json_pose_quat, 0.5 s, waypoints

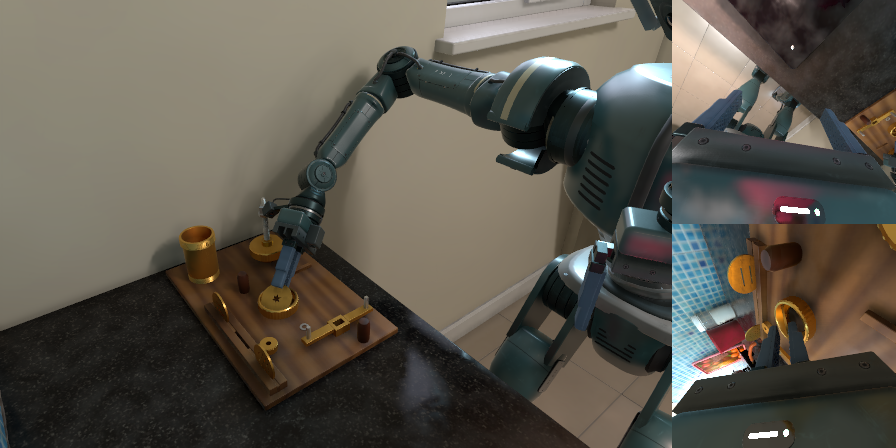R 436 -407 55, 67 38 -64, -55 -32 -77, 14. L 307 98 248, 1 0 -100, 48 -88 0, 110. Base. Camera 758 184 586, -51 -68 -52, -80 60 -1
{"right": {"position": [0.436, -0.407, 0.055], "rotation": [0.367, -0.784, 0.452, -0.214], "gripper": 0.014}, "left": {"position": [0.307, 0.098, 0.248], "rotation": [0.000, -0.969, -0.248, -0.003], "gripper": 0.110}, "base": [0.000, 0.000, 0.000]}

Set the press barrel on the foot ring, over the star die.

{"right": {"position": [0.427, -0.411, 0.055]}}
